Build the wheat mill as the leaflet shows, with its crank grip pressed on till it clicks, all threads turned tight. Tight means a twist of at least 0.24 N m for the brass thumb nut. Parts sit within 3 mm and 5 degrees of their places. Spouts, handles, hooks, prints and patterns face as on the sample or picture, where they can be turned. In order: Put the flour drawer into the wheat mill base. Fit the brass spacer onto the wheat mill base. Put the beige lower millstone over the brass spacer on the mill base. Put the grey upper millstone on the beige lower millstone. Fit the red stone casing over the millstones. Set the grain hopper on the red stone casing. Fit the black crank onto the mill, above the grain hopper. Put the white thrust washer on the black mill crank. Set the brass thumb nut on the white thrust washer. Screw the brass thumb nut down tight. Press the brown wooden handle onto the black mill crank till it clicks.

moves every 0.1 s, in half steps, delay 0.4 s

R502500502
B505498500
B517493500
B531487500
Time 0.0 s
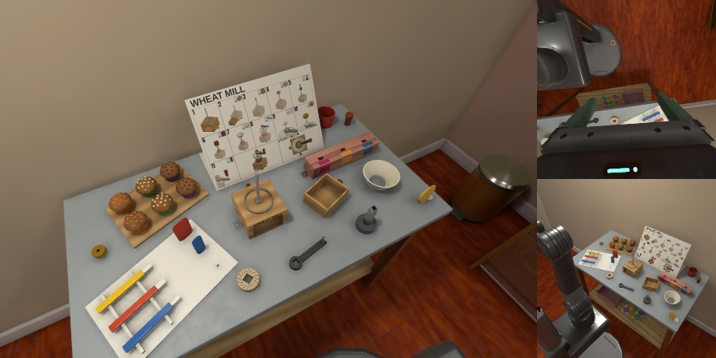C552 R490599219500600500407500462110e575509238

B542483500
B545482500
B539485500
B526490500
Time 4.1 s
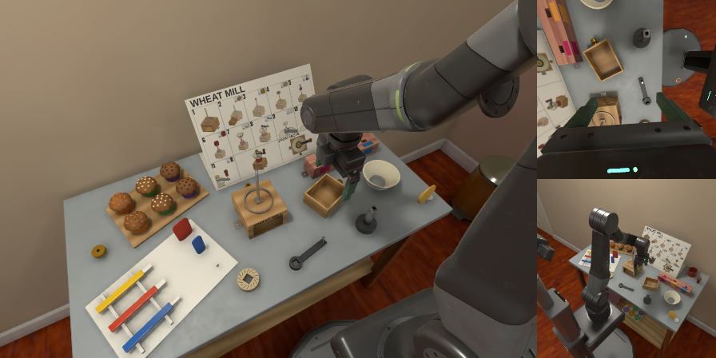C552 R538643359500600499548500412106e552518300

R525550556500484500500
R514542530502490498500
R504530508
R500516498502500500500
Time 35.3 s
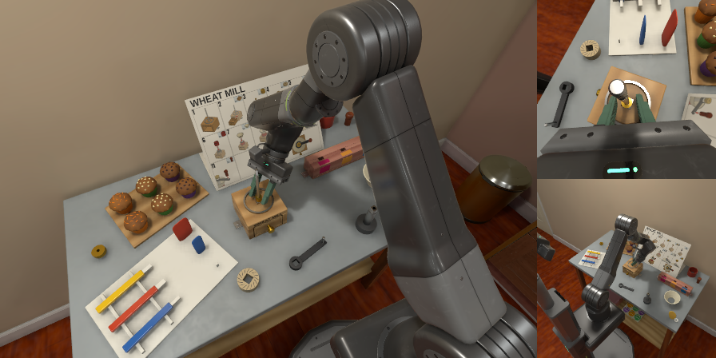C552 R489670361467584457421500561033e527546331

R520444516500494500500
R522426510500486500540
R512420478500476500540
R501424440500468500540
R489436414500462500540
R486438388496456500540
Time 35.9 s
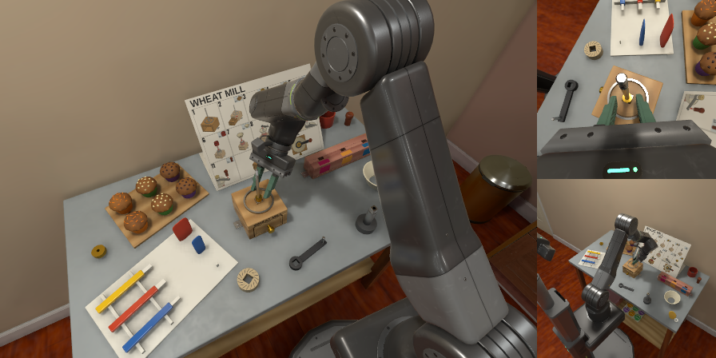C552 R492662364468584456419500559033e531541329

R483452394500454500522
R481462402498454500500
R481464402498454500500
R481474402500454500500
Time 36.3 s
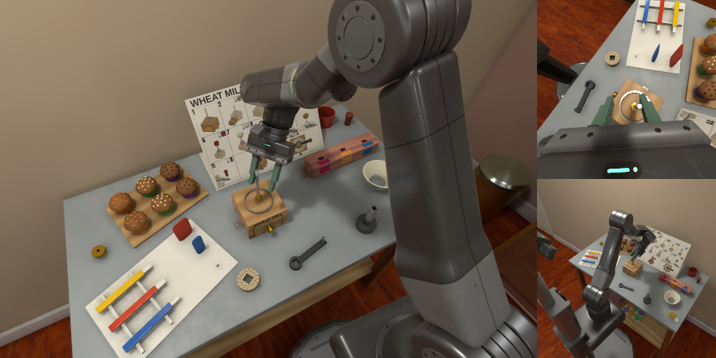C552 R492646351480584450407500537067e530532315

R483506408500454500500
R485544418498458500500
R491576440498462500500
R495594462500466500500
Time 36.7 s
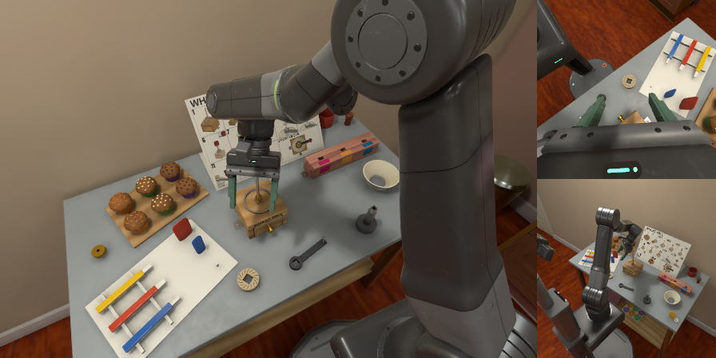C552 R487638326501584446400500498078e527526301

R500602478500476500500
R502602486500486500500
R502594492
R502582494
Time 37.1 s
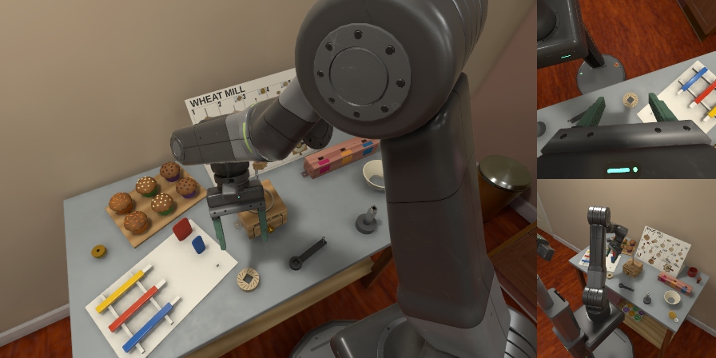C552 R484650313516584448404500471078e514532298

R502558498
R502536500
R502518500
R502508500
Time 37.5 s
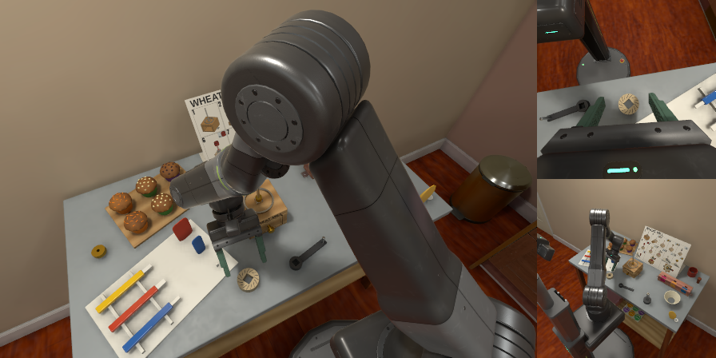C552 R484672310521584449407500462078e502544304

R502502500500498500500
hold
hold
hold
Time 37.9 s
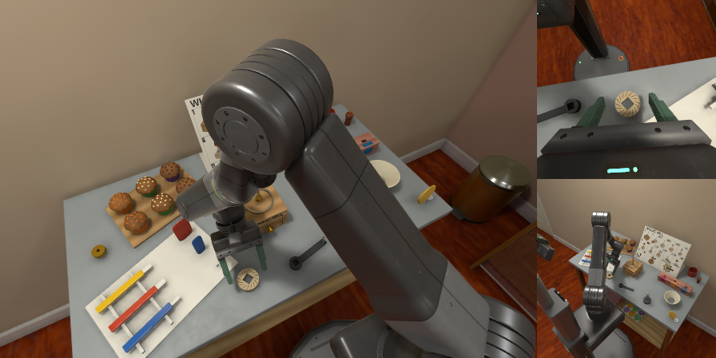C552 R484679310521584449407500463078e499548305

hold
R504510498
R504524496
R502538498
R502544498502500502500
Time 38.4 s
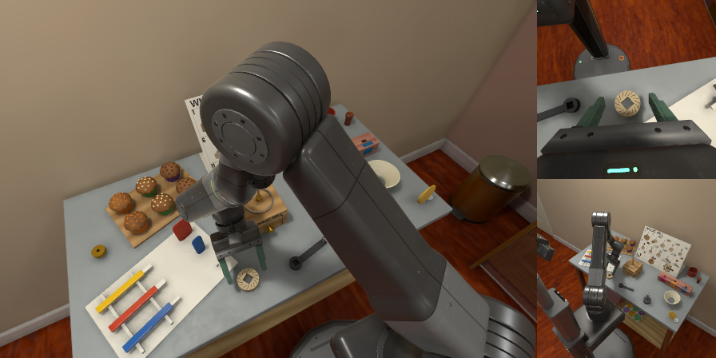C552 R484679310521584449408500462078e499548305

R504538498
R504524498
R502510500
hold
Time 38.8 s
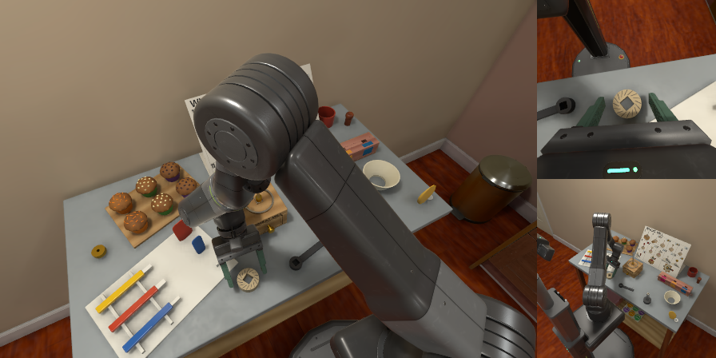C552 R484688310521584450408500462078e495553307

hold
R502500500500500500460
R502500500500500500460
R502498498500500500460
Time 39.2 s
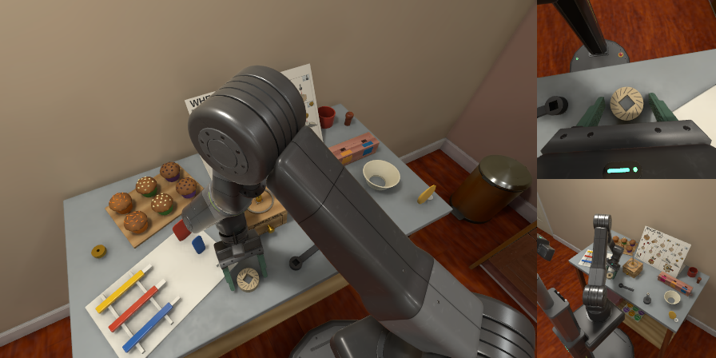C552 R484691310521584450408500462078e494556308

R502498498500500500460
R502498498500500500490
R502498500500500500490
R502490500500500500490
R502476500
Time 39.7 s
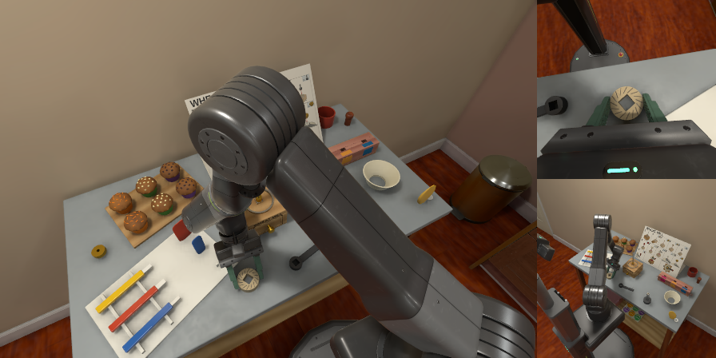C552 R484691310521584450408500462056e494556308

R502452500
R502426502500502500500
R504410510500506500500
R506402522500512500500
R506402536498516500500
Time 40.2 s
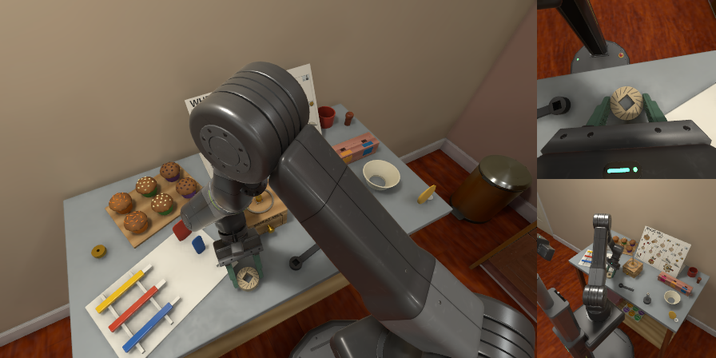C552 R484684310521584450407500462056e496552307

R507408548498520500500
R509414558500524500500
R511420566500526500500
R511424572500526500500
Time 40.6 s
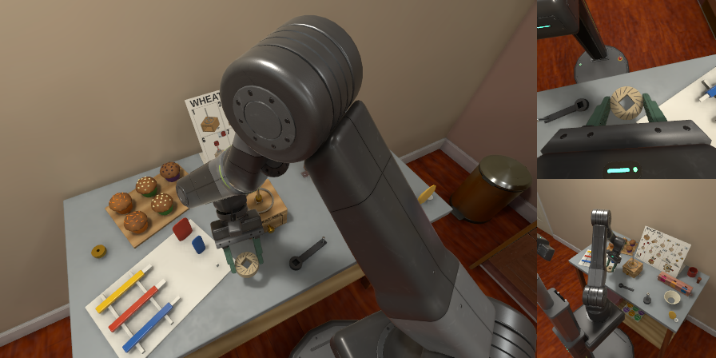C552 R485665315517584448405500470056e508539304

R511428574500526500500
R511428574500524500500
R511428574500524500500
R511430578500524500500
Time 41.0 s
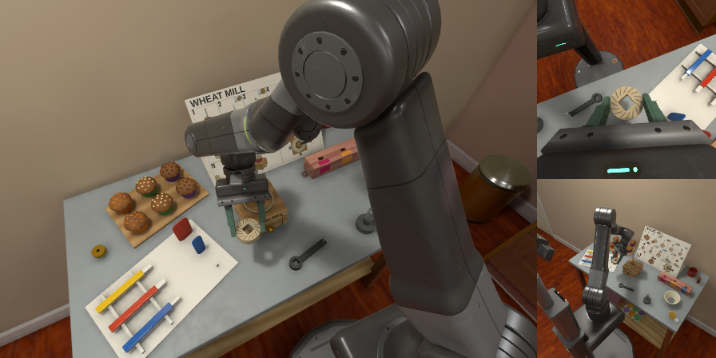C552 R486648329506584446401500489056e520532307

R511434582500522502500
R511460574500518500500
R509500560500512500500
R505526538500506500500
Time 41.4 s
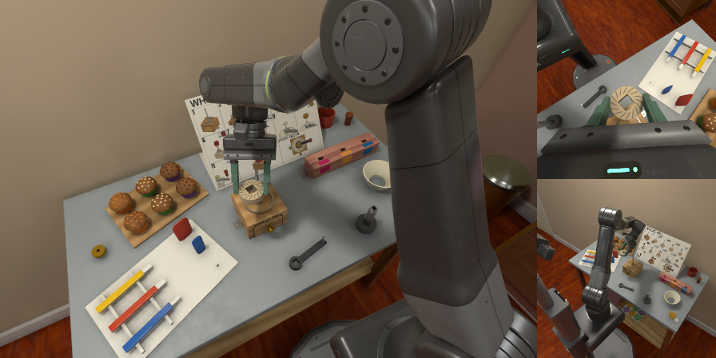C552 R488632346496584446400500507056e528530311

R502532516
R502522502
R502512498
R502506498
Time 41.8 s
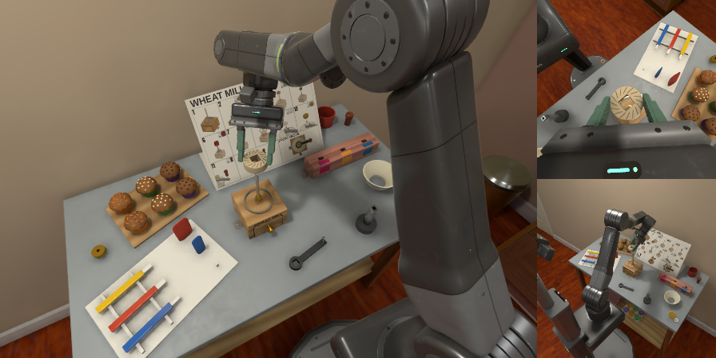C552 R490630360491584446401500517056e530534318

hold
R502498498
hold
hold
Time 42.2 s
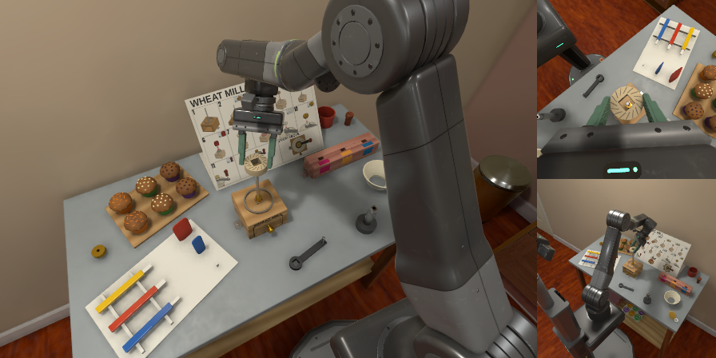C552 R490634360491584446401500517056e529535319

R502510498
R502526498
R502546500
R502562500
R502572500
R502574498
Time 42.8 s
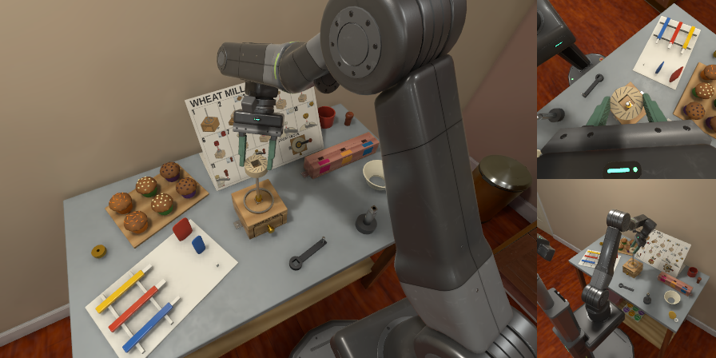C552 R490637360491584446401500517056e528536320

R502572498
R502566498
R500550500
R500532500
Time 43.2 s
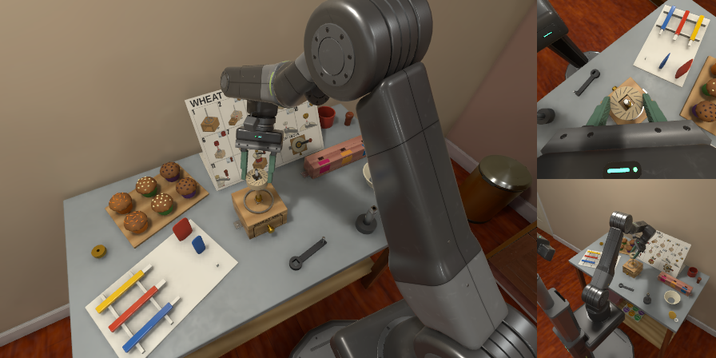C552 R490654360491584446401500517056e524543326

R502514498
hold
hold
hold
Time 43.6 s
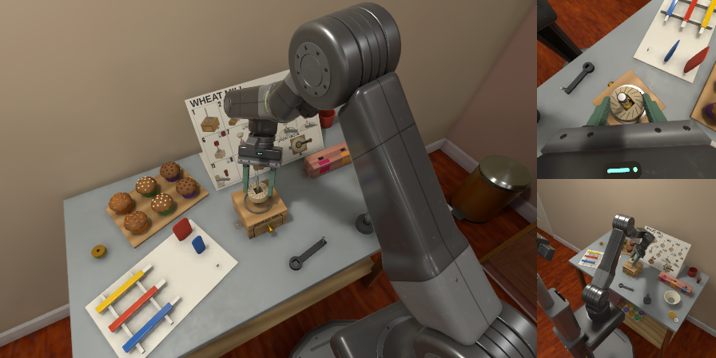C552 R490664361491584446401500517056e521549330

R502500500
R502504500
R500506498
R500508498
R502510498
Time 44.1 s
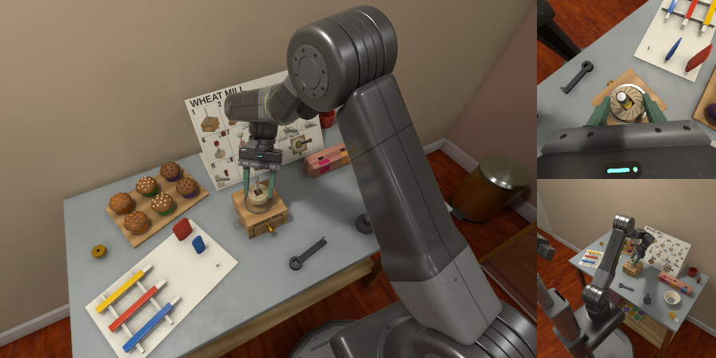C552 R490665360491584446401500517056e521549330

R502510500
R502508500
R502508498
R502508498
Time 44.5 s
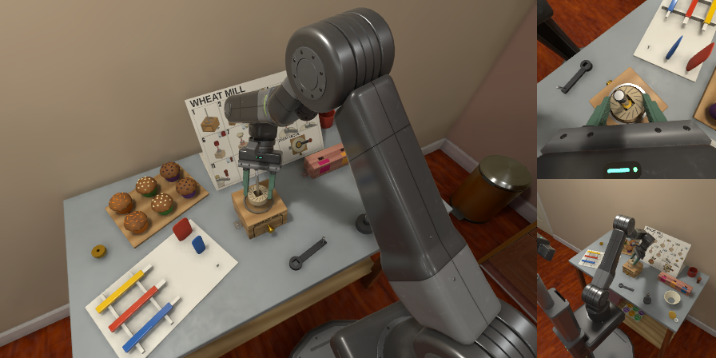C552 R490667360491584446401500517056e520551331

R502510498
R502510500500502500515
hold
hold
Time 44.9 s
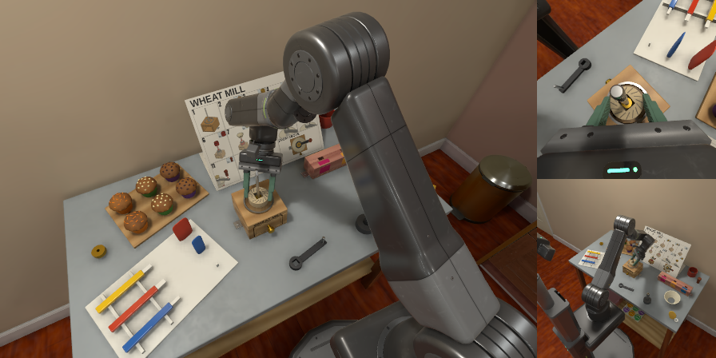C552 R490669360491584446401500517056e520552332

hold
hold
R500498498
hold
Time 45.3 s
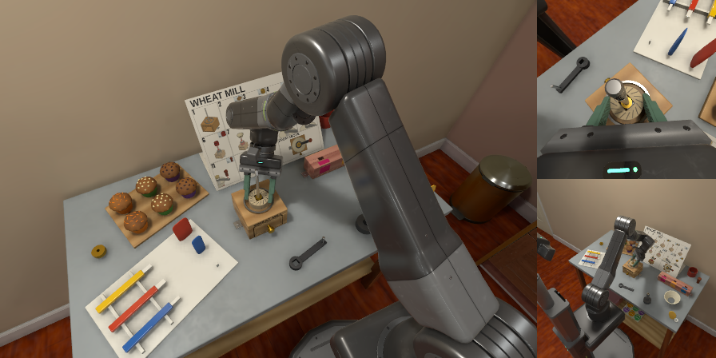C552 R490671361490584446402500518056e520553333

hold
hold
R504486508
R506470518
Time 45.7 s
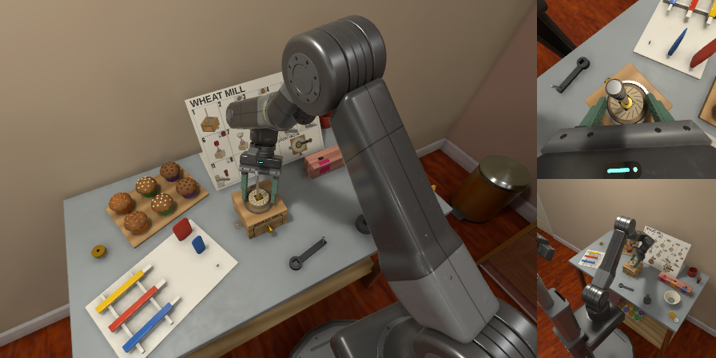C552 R490671361490584446402500518071e519553333

R516448528
R530434534500502500471
R558438523500506500500
R586454503500510500500
R600472487500512500500
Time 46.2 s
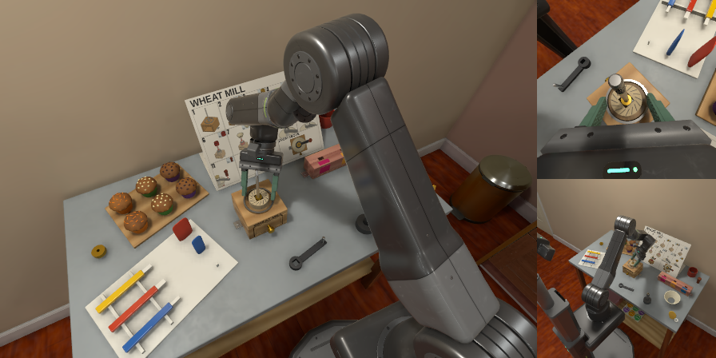C552 R491666363490584446402500518071e522551333

R604486479500512500500
R604494475500512500500
R604496473500512500500
R604496471500512500500
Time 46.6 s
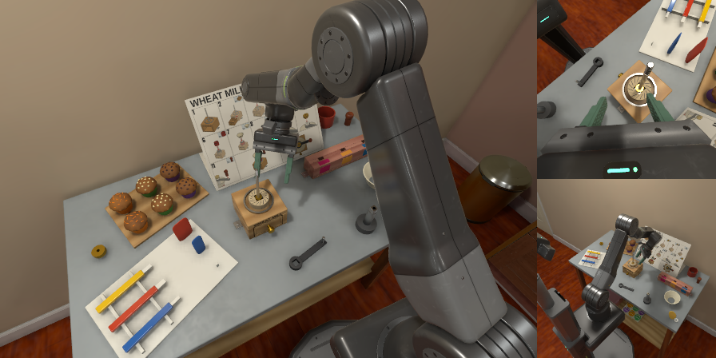C552 R508654366486584447403500525042e534542331

R604494473500512498500
R604496473500512498500
R604496471500512500500
R602498471500510500500
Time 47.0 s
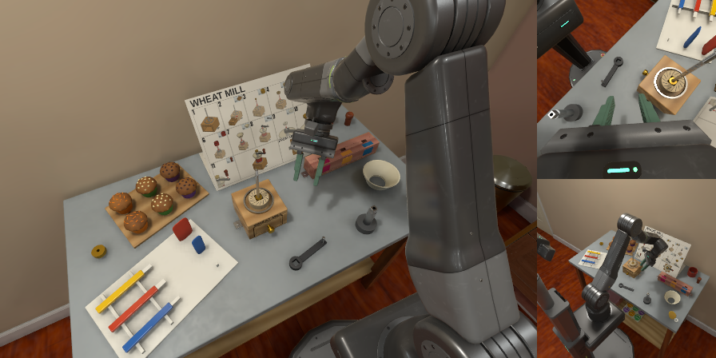C552 R528654362481584449406499533042e547535328

R600504473500510498500
R590516477500508498500
R572526479500504500500
R542530487500502498500
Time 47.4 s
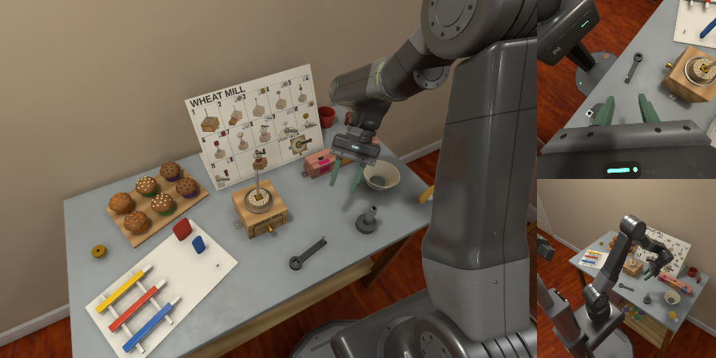C552 R551653356476584451409499542042e560531326

R514528494
R500520498
R498508498
R498502498
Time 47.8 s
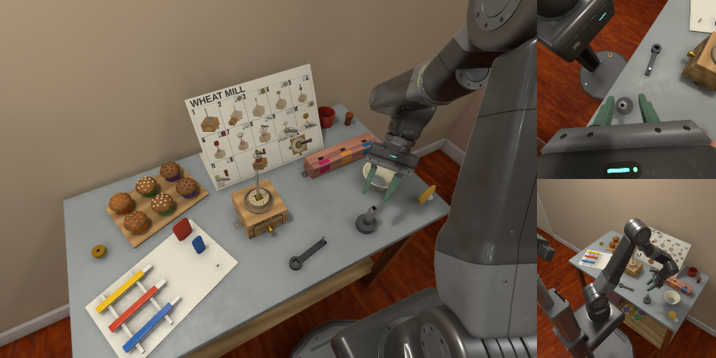C552 R569658351474584452412499547042e569532328

hold
R500500498
hold
hold
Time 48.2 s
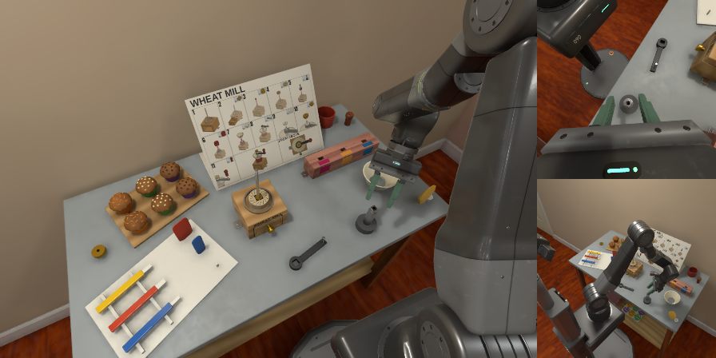C552 R569661351475584452412500547042e569534330

hold
hold
hold
R496498496
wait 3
R500516498
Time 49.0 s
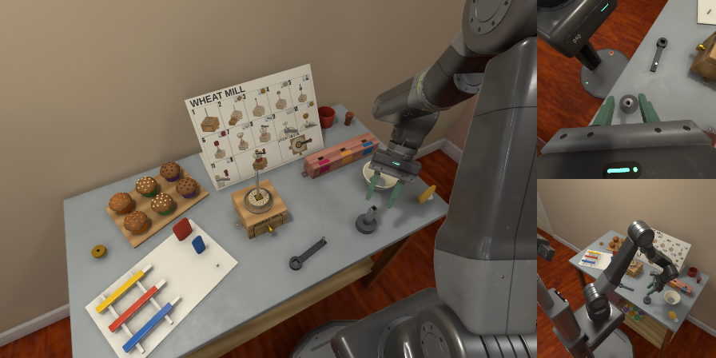C552 R569661351475584452412500547042e569534330

R498534498
R498554500
R498566500
R500556498
R500536498
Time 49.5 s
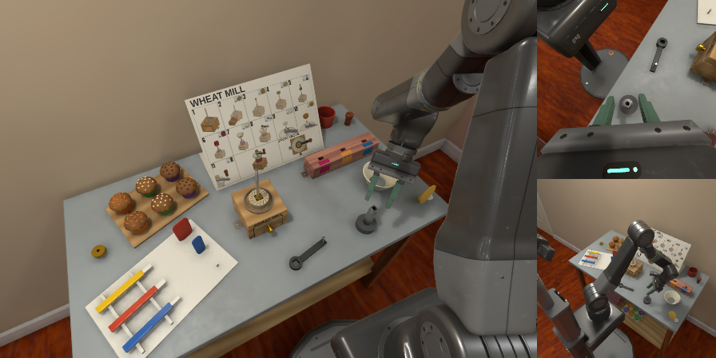C552 R569665351475584452412500547042e569536333

R500516498
hold
hold
R500498498500500500460
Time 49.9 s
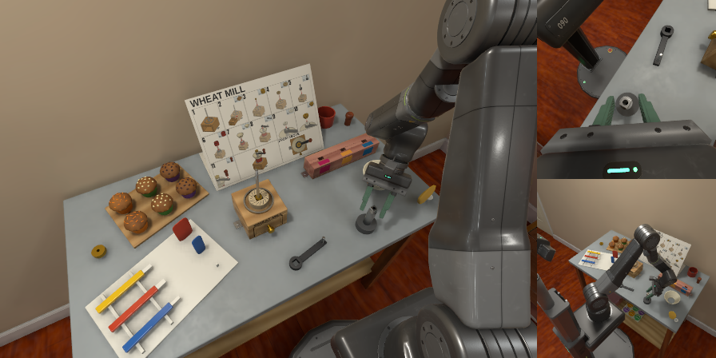C552 R568676351475584452412500547042e568544341

R500500498500500500460
R500500498500500500460
hold
R500498498500500500472
hold
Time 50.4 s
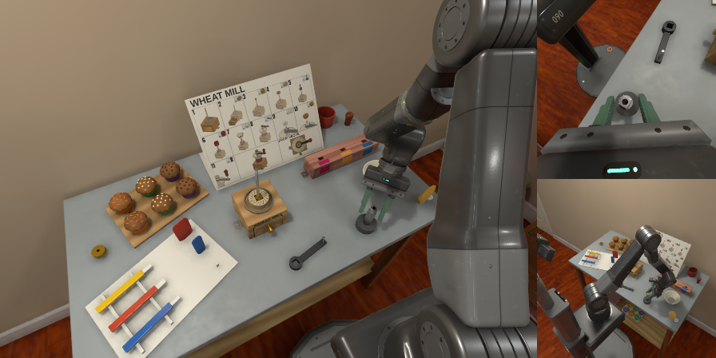C552 R568677351475584452412500547042e568544342

R500496498
R498486498
R498470498
R500452498
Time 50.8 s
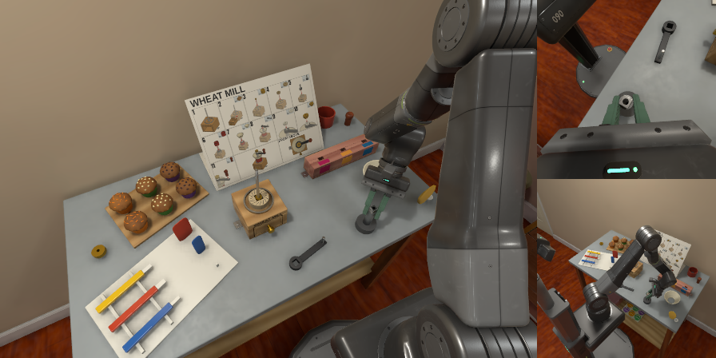C552 R569677351474584452412500547022e569544342

R500440496
R500446498
R500462498
R500480498
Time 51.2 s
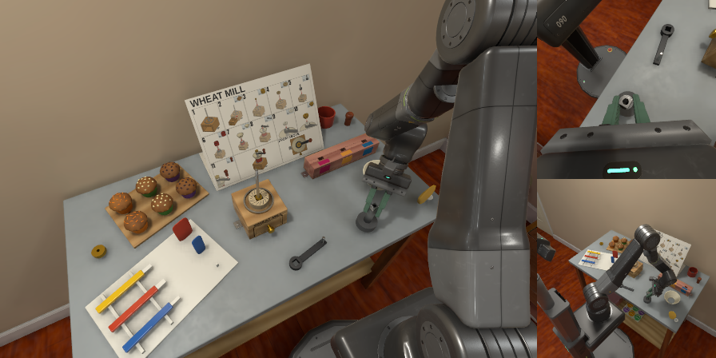C552 R569670351475584452412500547022e568540338

hold
hold
R488488500
R474474502
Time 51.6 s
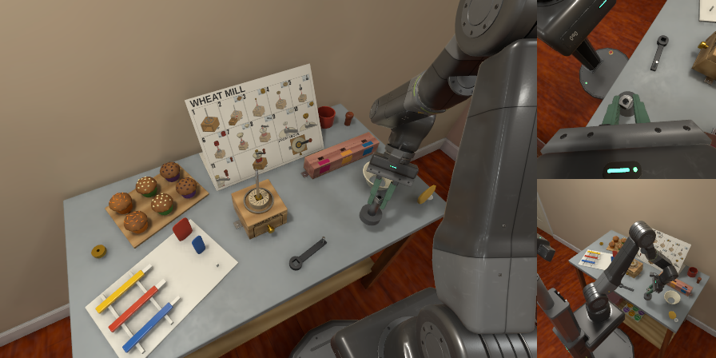C552 R569663351475584452412500547022e569535332

R452460505
R432450505
R418444507
R412442509
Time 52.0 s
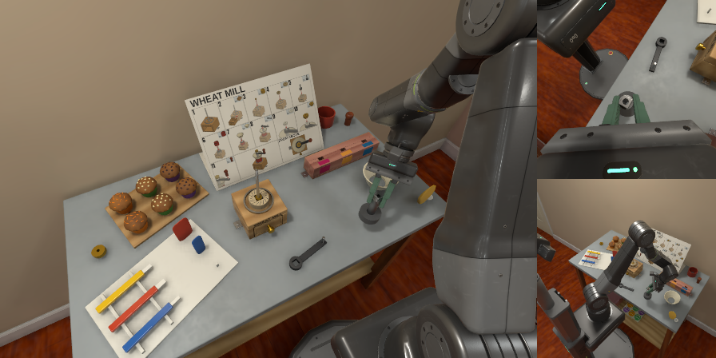C552 R566661352475584452412500547022e567534331

R412440509
R410440509
R410440509
R412440509
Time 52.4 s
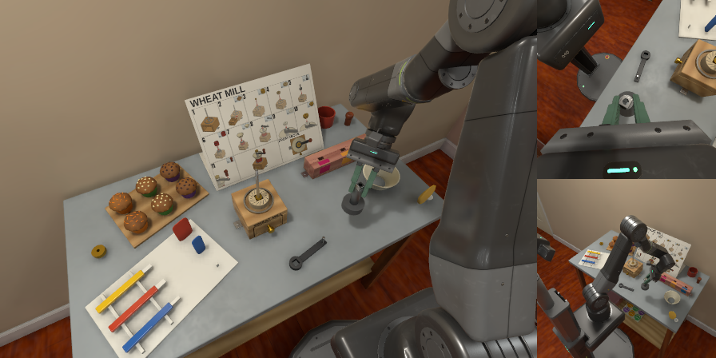C552 R549650354475584452411500546022e559528323

R412440509
R412440509
R412440509
R412440509500500502500
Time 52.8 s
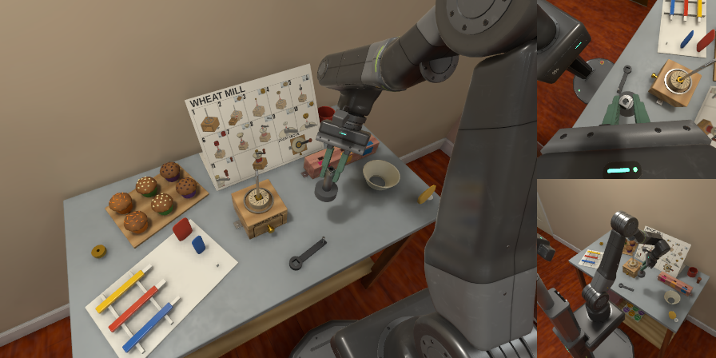C552 R529637356475584452411501546022e552525315

R410442509
R410448511
R416462509
R430480507
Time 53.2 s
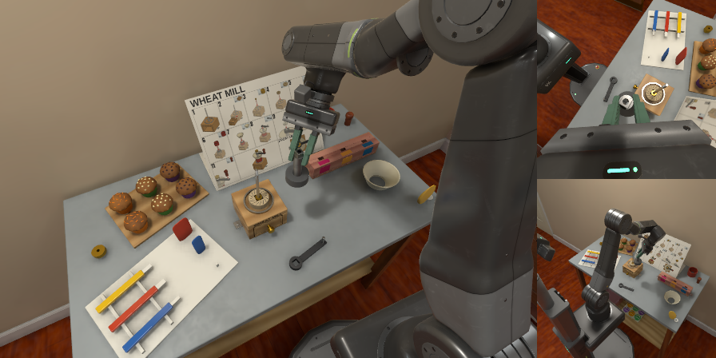C552 R510624358475584452411500546022e546524311

R460502503
R488518500
R500516500
R502508500
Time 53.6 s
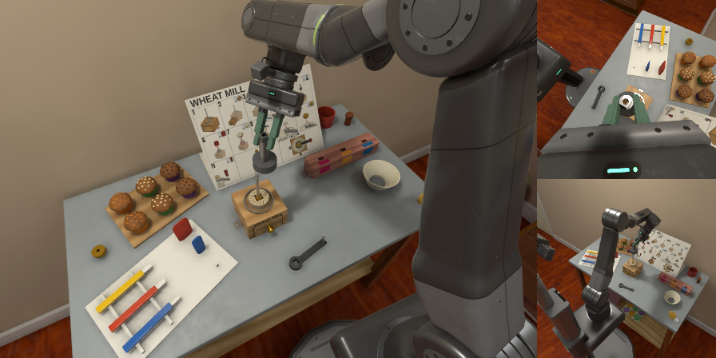C552 R491616360475584452411500546022e539526311

hold
hold
R504498498
hold
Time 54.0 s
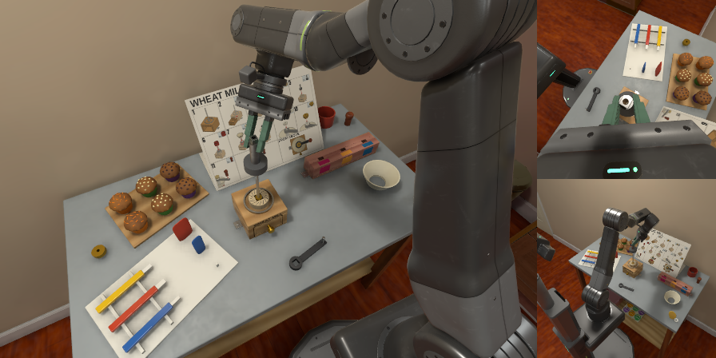C552 R489620361474584452411500547022e537527312

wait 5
R504502500
R504508500
R502512498
R502516498
R502528498
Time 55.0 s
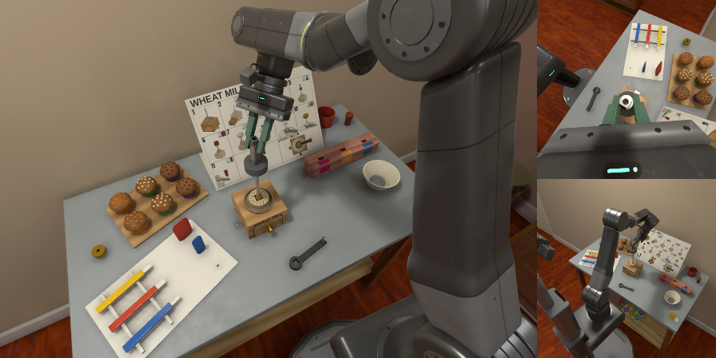C552 R490621361474584452411500547022e537528313

R502540498
R502552498
R502562498
R502566500
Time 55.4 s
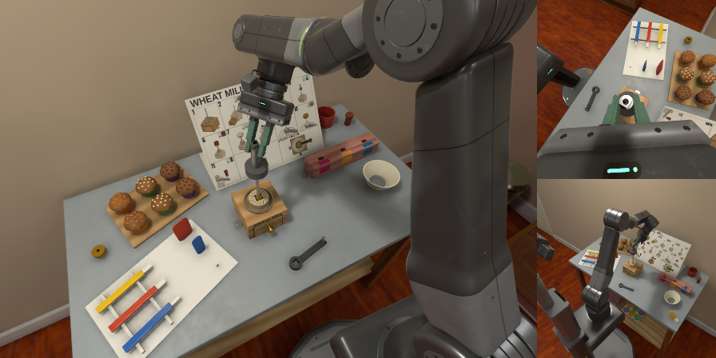C552 R490625361474584452412500547022e536529314

R502566500
R502560498
R502550498
R502534498
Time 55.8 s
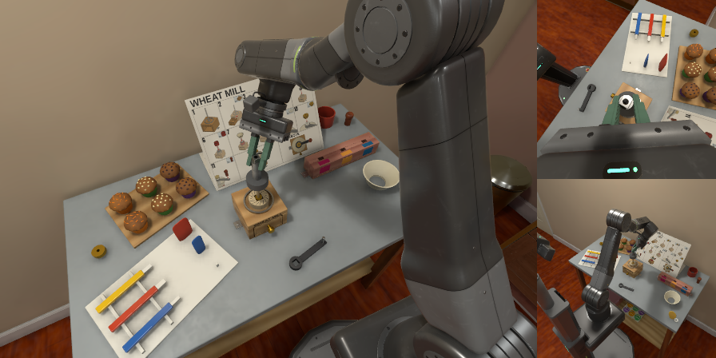C552 R489641361474584452411500547022e533534319

R502520498500500500515
R502508498
hold
hold
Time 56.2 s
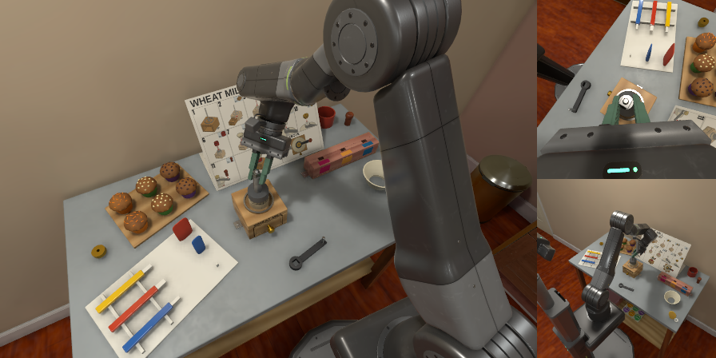C552 R489651361474584452411500547022e530538324

hold
hold
R504484504
R508466512
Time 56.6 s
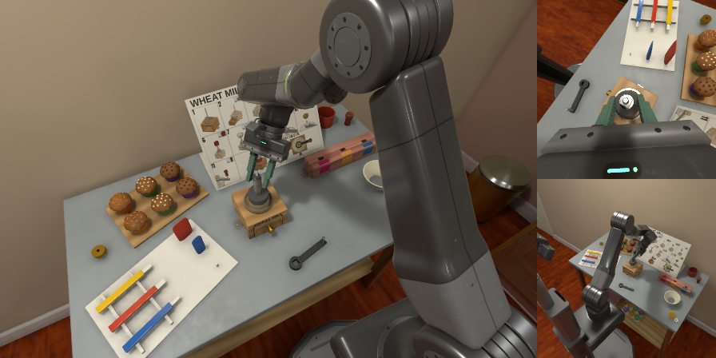C552 R490652361474584452411500547037e529539325

R514442522500502500500
R522426534500506500500
R535422550500516502500
R545430561500526502540
R555450573500532500540
R563472579500536500540
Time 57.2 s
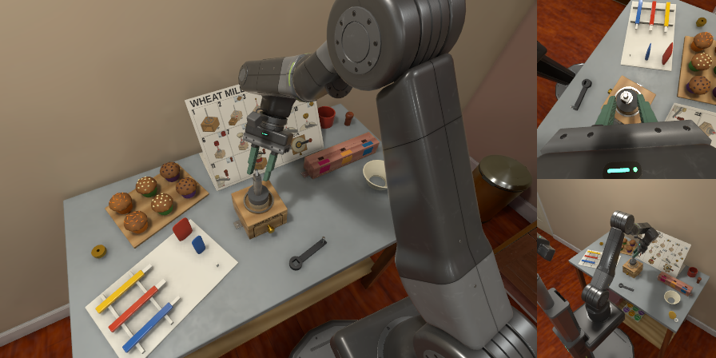C552 R492643365474584452412500548037e534536323

R567492581500538500540
R569502581500540500529
R569506581500544500500
R571508583500546500500
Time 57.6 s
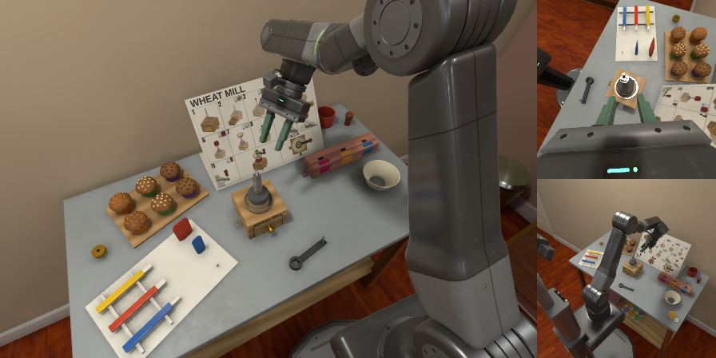C552 R504629382463584460426500567065e543534326

R569510585502546500500
R567510587502548500500
R563510589500550500500
R561510591500548500500
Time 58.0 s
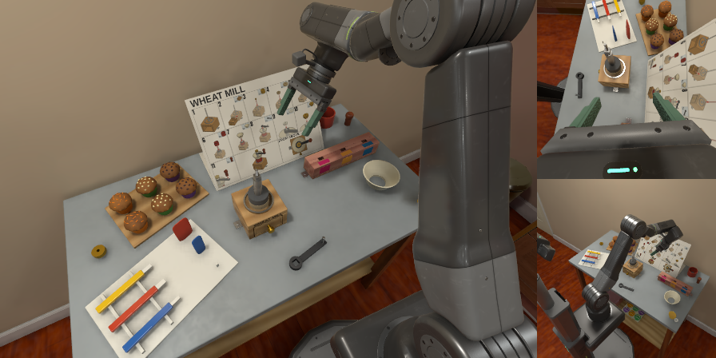C552 R519631400452583473452500588094e553538333

R559510593500548498500
R555508595502548498500
R547506599502548500500
R541508603502546500500
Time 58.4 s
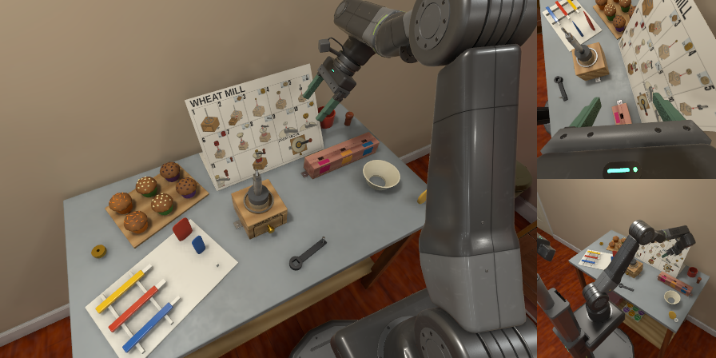C552 R533633421445583492487500599094e561543340

R533516606502544500500
R527524602502542500500
R523546590502540500500
R519568576500536500500
